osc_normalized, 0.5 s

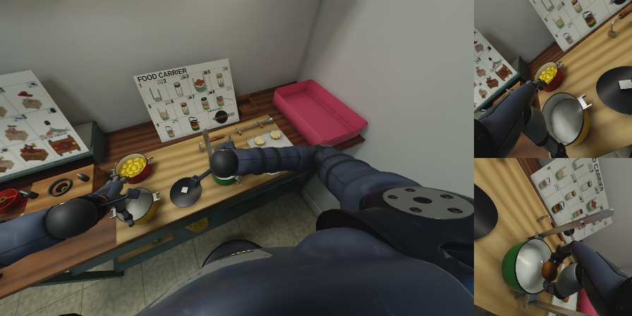R 438 -106 98, 5 -37 -93, 99 14 0, 32, tips 15 22 124, 24 70 125, 6 68 125, -10 42 58, -22 40 53. L 400 255 97, -1 0 -100, -99 -12 1, 96, tips 15 35 108, 21 -128 109, 4 -129 110, -12 -129 106, -29 -121 88. Head -19 56. Camera 118 -23 618, 53 -18 -83, -33 -95 0

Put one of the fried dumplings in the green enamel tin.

[0.004, -0.034, -0.158, 0.010, -0.004, -0.019, 0.63, 0.000, 0.000, 0.000, 0.000, 0.000, 0.000, 0.000, 0.000, 0.000, 0.000, 0.000, 0.000, 0.000, 0.000, 0.000, 0.002, 0.001, -0.001, 0.000, 0.000, 0.000, -1.00, 0.000, 0.000, 0.000, 0.000, 0.000, 0.000, 0.000, 0.000, 0.000, 0.000, 0.000, 0.000, 0.000, 0.000, 0.000, 0.000, 0.000]
